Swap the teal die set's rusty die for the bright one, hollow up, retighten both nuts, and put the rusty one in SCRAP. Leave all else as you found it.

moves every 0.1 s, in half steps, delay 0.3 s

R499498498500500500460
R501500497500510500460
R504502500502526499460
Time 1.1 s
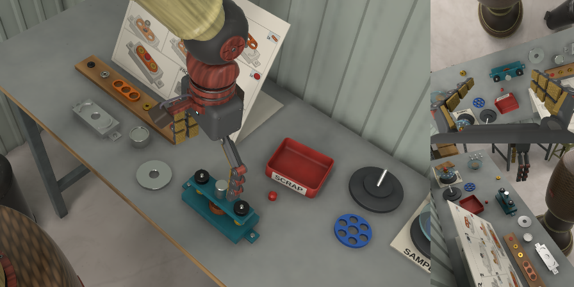C550 R504665373500600499446500584132e444519334

R512508500502550499500
R518512503500572500460
R522516506501588502460
R522518506502596499460
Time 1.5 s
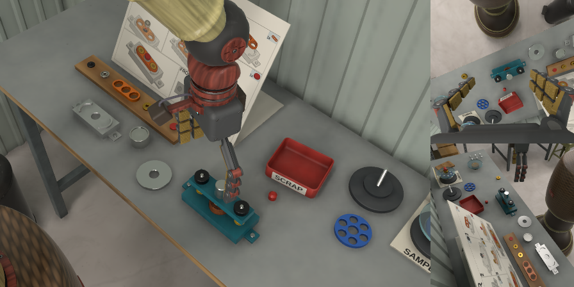C550 R505666373500600500464500593121e446519334

R521518504500600500460
R521516504500600500460
R521518504502600499460
R521520504502600499460
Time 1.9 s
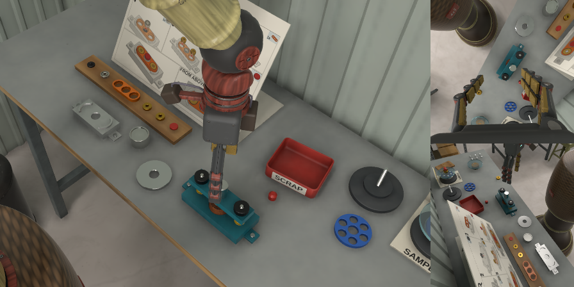C550 R510671375499600500543501590080e452522338

R519520505500600500500
R519520505500600500500
R519522505500600500500
R516522504502600499500
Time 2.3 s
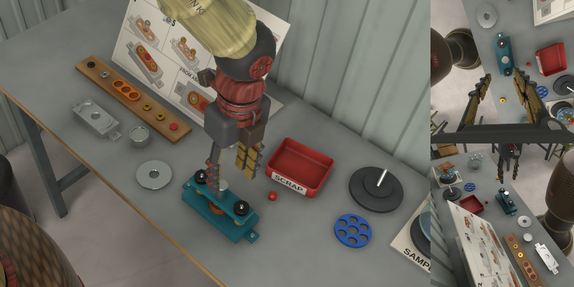C550 R515676377500600500589501545048e457526341

R515522503502598499500
R513524502500596500500
R508522502500580500500
R503518501500556500500
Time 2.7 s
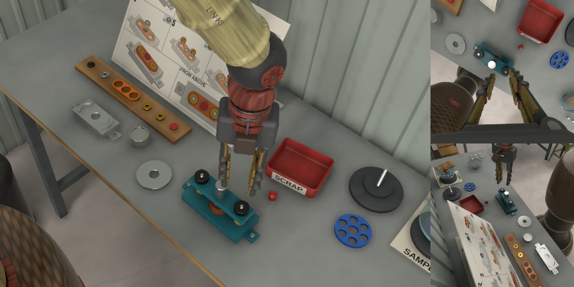C550 R519681378499600500596501472036e463530344

R498512497501532497500
R498504497501512497500
hold
hold
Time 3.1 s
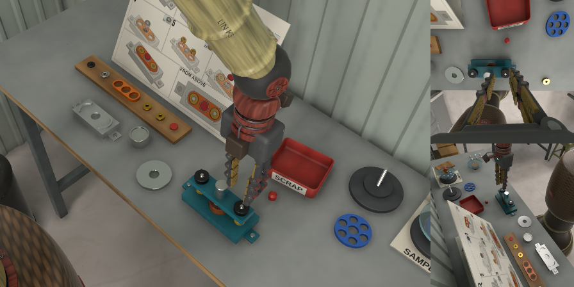C550 R520686379500600500574500433036e466532345

hold
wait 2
R498494497
hold
R500496496
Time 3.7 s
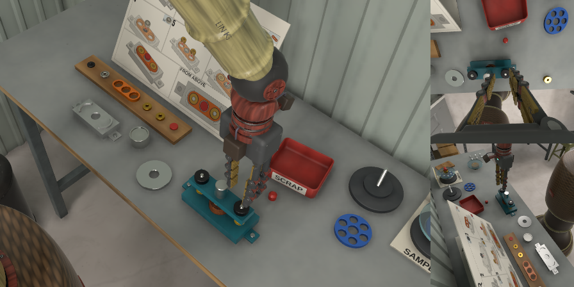C550 R520686379500600500573500432036e466532345

hold
hold
R502508487
R503520477
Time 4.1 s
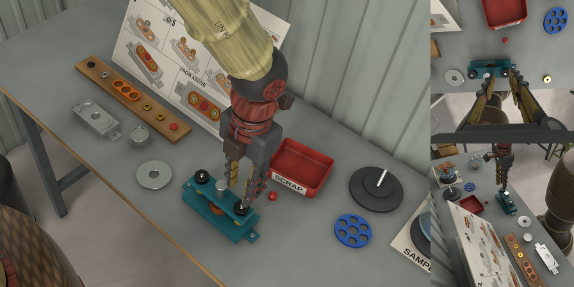C550 R520686378500600500573500432036e466532345

R501534481
R500540493500500500482
R498534497
R499522498500500500500
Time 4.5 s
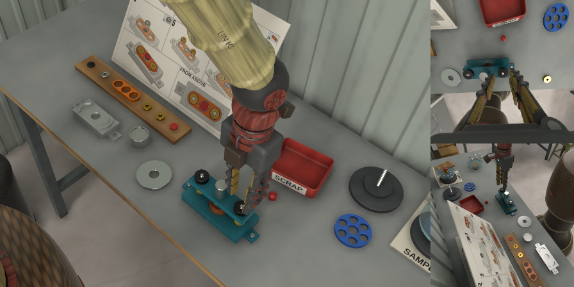C550 R520690375500600500573500432036e469534345

R499508498
hold
R501496497
hold
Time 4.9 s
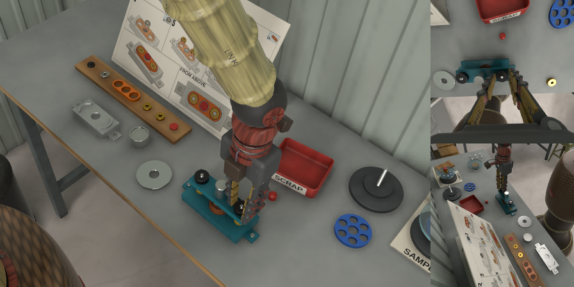C550 R520696375499600500573500432029e472538347

hold
hold
R501496497500486500500
R501496497500468500500
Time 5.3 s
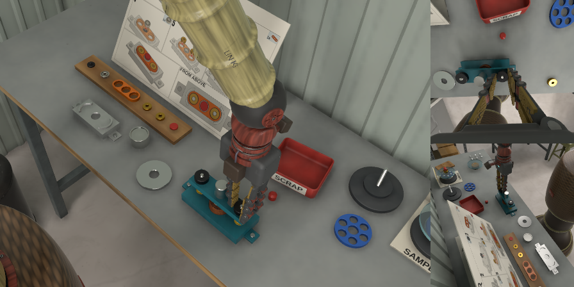C550 R520696375499600500573500432028e472538347

R501496497500434500500
R501496497500404500500
R501496497502390499500
R499496498502388499500
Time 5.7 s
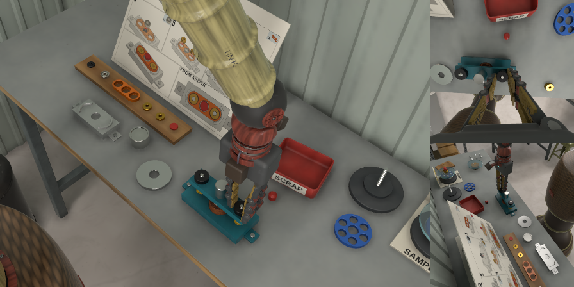C550 R520696375499600500588501453027e472538347

R499496498500388500500
R499496498500388500500
R499496498502388499500
R497496499502388499500
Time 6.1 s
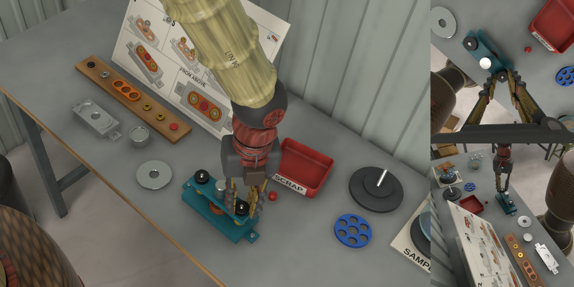C550 R520696375499600500590501544027e472538347

R496496498502388499500
R496496498502388499500
R496496498500388500500
R496496498500388500500
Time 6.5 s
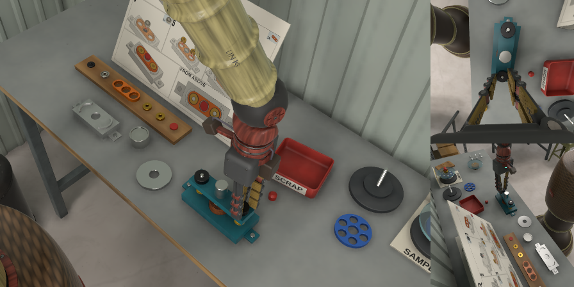C550 R521696375500600500527500596027e472538347

R495496496501388502500
R495496496500388500500
R497496495500388500500
R497496495500388500500
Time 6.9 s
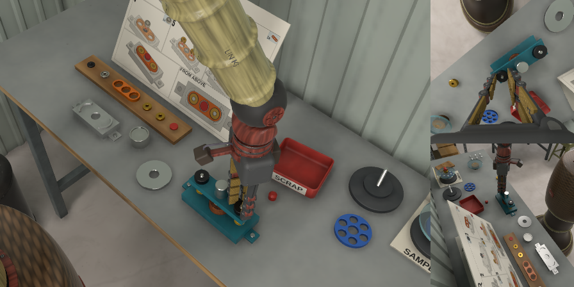C550 R521696376500600500445500584027e472538347

R497496495498388501500
R497496495498388501500
R499496494500386500500
R499496494500386500500
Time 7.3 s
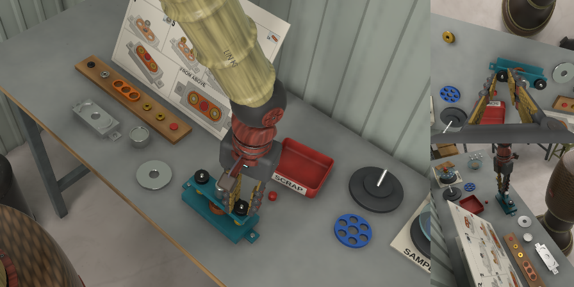C550 R520696376500600500401500515027e471538347

R499496494499388498500
R499496494499388498500
R499496494499388498500
R500496493499388498500
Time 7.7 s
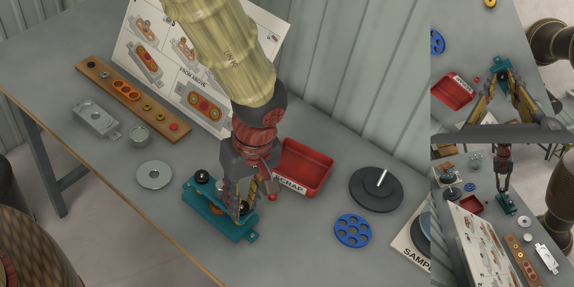C550 R520696376499600500418500443027e472538347

R501496495499388498500
R501496495500394500510
R501496495500424500506
R501496495501458497500
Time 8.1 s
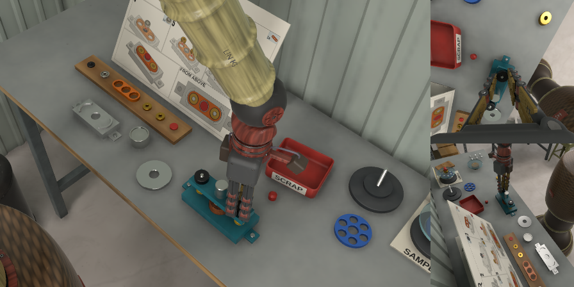C550 R520696376499600500488500401027e471538347

R501496495501482497500
hold
hold
hold
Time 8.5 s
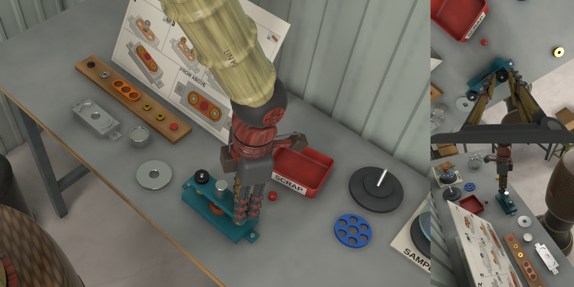C550 R520696375500600500527500404034e471538347

hold
R499496498500550500500
R499496498500600500500
R499496498500618500500
R499498498500618500500
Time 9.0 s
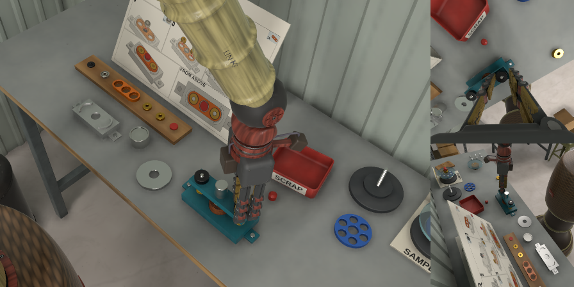C550 R520696375500600500501500400034e471538347

R499498498500618500500
R499498498500620500500
R499496498500620500500
R499496498500618500500
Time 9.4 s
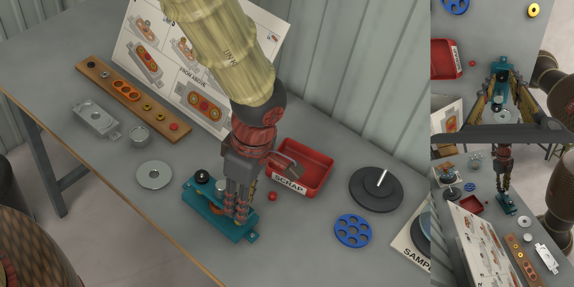C550 R520696375500600500431500428034e471538347

R499496498500618500500
R499498498500620500500
R499498498500620500500
R499496498500618500500
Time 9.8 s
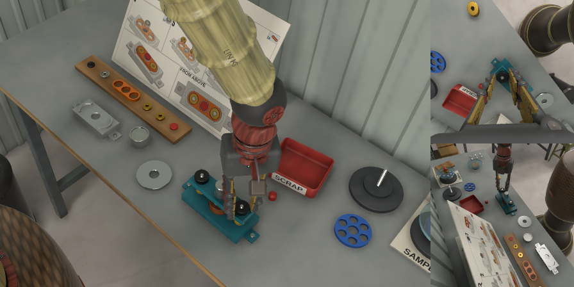C550 R520696375500600499400500510034e471538347

R498496497500618500500
R498496497502620499500
R501498497502620499500
R501498497500618500500
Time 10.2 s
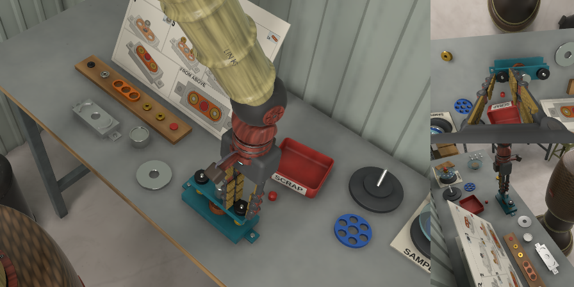C550 R520696375500600499455500589034e471538347

R499498498501618502500
R499496498500618500500
R499496498500618500500
R497496499500620500489
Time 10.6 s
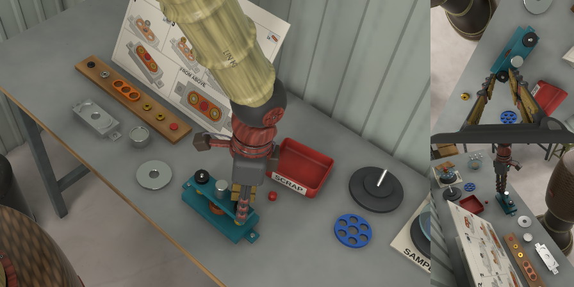C550 R520696375500600500532500595034e471538347

R499498498500620500500
R499498498500610500500
R498496497500562500500
R498496497500504500500
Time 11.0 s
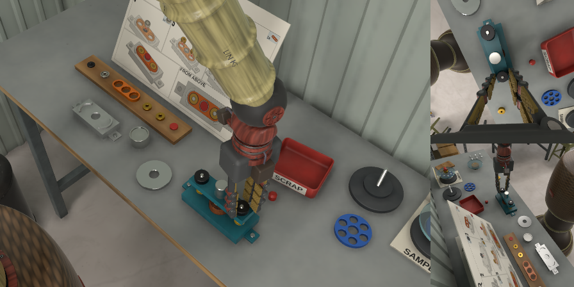C550 R520696375500600500594500534034e471538347

R499496498502446499500
R499498498502406499500
R499498498500388500500
R499498498500384500493
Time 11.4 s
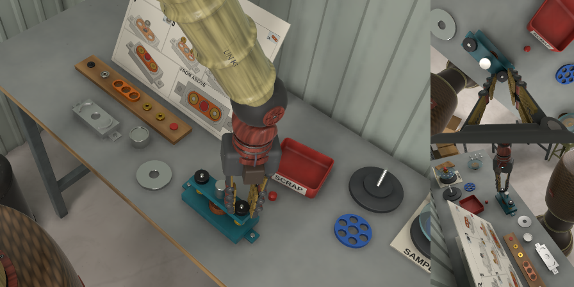C550 R520696375500600500597500525028e471538347

R499498498500384500504
R496498498500386500500
R496498498500386500500
R496498498500384500500
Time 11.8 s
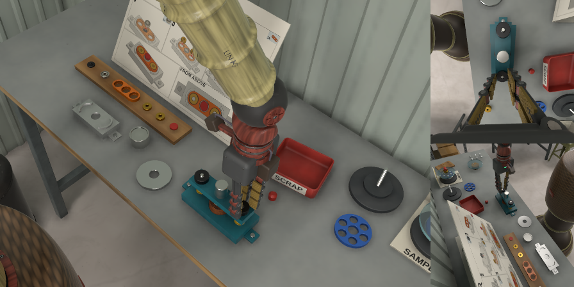C550 R521696375500600500545500589028e471538347

R496498498500384500500
R497498495500384500500
R497498495500386500500
R497498495498386501500
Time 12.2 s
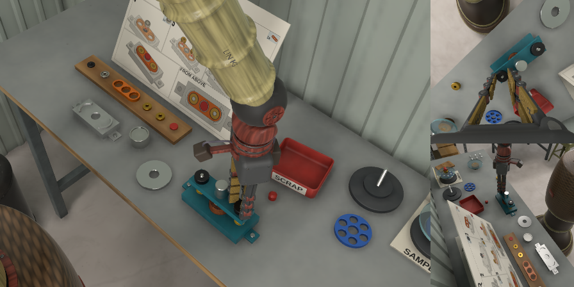C550 R521696376500600500451500587028e471538347

R497498495498384501500
R497498495498384501500
R497498495500384500500
R499498494500384500500
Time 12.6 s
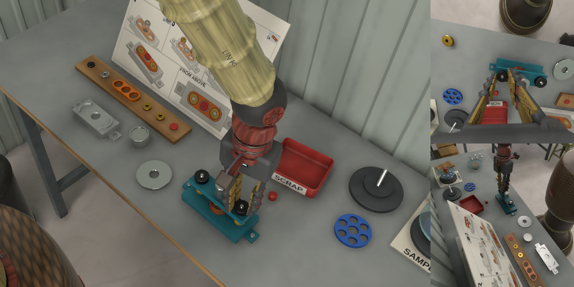C550 R521696376500600500404500529028e471538346

R499498494499386498500
R499498494499386498500
R499498494500384500500
R499498494500384500500
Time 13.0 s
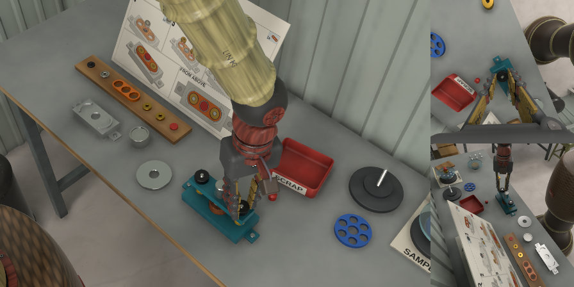C550 R520696376500600500416500446028e471538346

R500496496499384498500
R500496496499390498510
R500498496500422500506
R501498495500458500500
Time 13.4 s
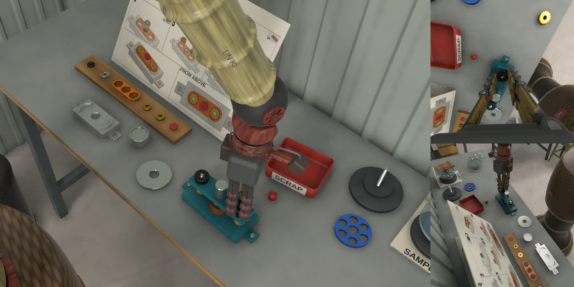C550 R520696376499600500487500401028e470538346

R500498496500482500500
Re514494508
hold
hold
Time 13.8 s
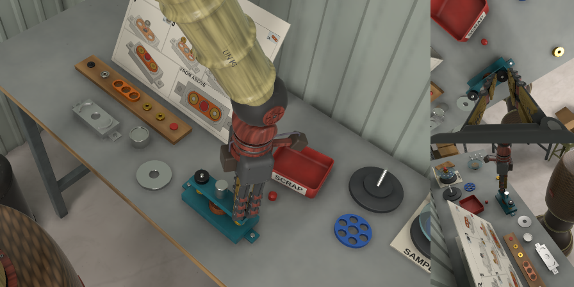C550 R520696375499600500527500404032e471539346

hold
R499496498
hold
hold
R501496497500550500500
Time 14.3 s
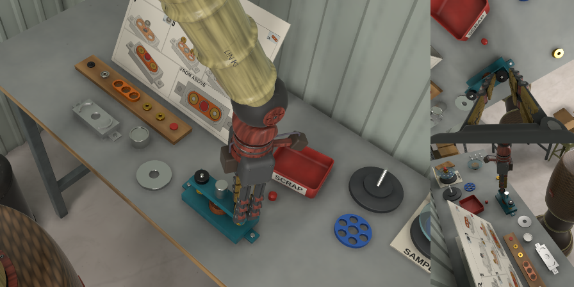C550 R520696375499600500527500404034e471538347

R499496498500600500500
R499498498499618498500
R499498498500618500500
R499498498500618500500
R499496498500620500500
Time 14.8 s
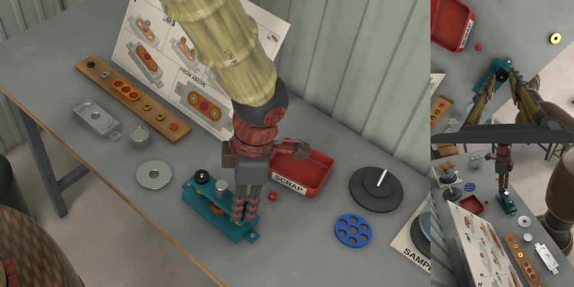C550 R520696375499600500479500402034e471538347

R499496498500620500500
R499498498500618500500
R498498497500618500500
R499498498500620500500
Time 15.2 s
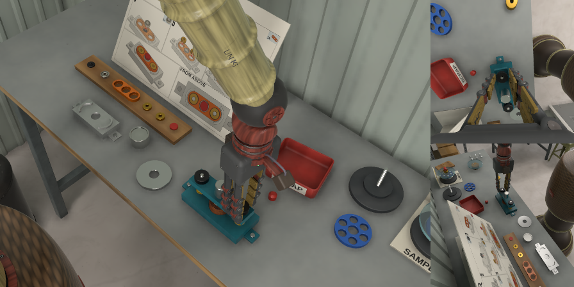C550 R520696375500600500406500466034e471538347

R499496498500620500500
R499496498500618500500
R499496498500618500500
R499498498501620502500
